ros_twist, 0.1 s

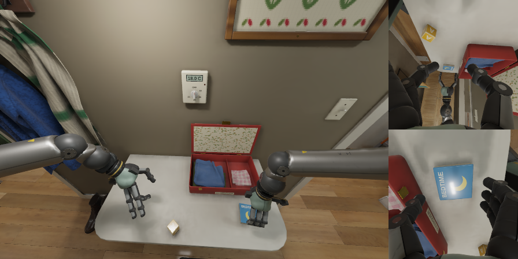R 375 -247 77, -1 0 -100, -99 13 1, 99, tips 0 -59 145, 23 57 147, 0 57 147, -23 57 147. L 391 203 193, 0 -57 -82, 100 0 0, 49, tips 0 34 145, 23 -103 129, 0 -32 147, -23 -102 129. Base. Camera 139 4 725, 77 4 -64, 5 -100 0

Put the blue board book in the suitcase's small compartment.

right_twist: {linear: {x: -0.008, y: 0.003, z: -0.099}, angular: {x: 0.00, y: 0.00, z: 0.00}}
right_gripper: {position: 0.099}
right_thumb: {thumb_x: 0.000, thumb_y: 0.000, thumb_z: 0.000}
right_index: {index_x: 0.000, index_y: 0.000, index_z: 0.000}
right_middle: {middle_x: 0.000, middle_y: 0.000, middle_z: 0.000}
right_ring: {ring_x: 0.000, ring_y: 0.000, ring_z: 0.000}
left_twist: {linear: {x: 0.000, y: 0.000, z: 0.000}, angular: {x: 0.00, y: 0.00, z: 0.00}}
left_gripper: {position: 0.049}
left_thumb: {thumb_x: 0.000, thumb_y: 0.000, thumb_z: 0.000}
left_index: {index_x: 0.000, index_y: 0.000, index_z: 0.000}
left_middle: {middle_x: 0.000, middle_y: 0.000, middle_z: 0.000}
left_ring: {ring_x: 0.000, ring_y: 0.000, ring_z: 0.000}
cmd_vel: {linear: {x: 0.000, y: 0.000}, angular: {z: 0.00}}
